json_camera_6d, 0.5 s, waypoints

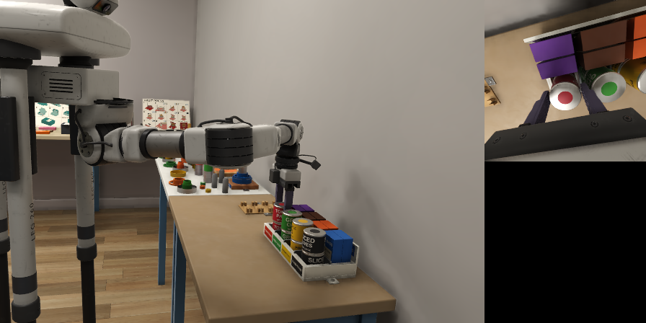R 119 134 1172, -7 98 19, 27 21 -94, 58. Base. Camera 452, 6 -98 -20
{"arm": {"position": [0.119, 0.134, 1.172], "rotation": [0.961, 0.010, 0.277, 0.269, 0.205, -0.941], "gripper": 0.058}, "base": [0.000, 0.000, 0.000]}

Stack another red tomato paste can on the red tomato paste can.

{"arm": {"position": [0.120, 0.111, 1.167], "rotation": [0.961, 0.008, 0.276, 0.269, 0.206, -0.941], "gripper": 0.058}, "base": [0.000, 0.000, 0.000]}
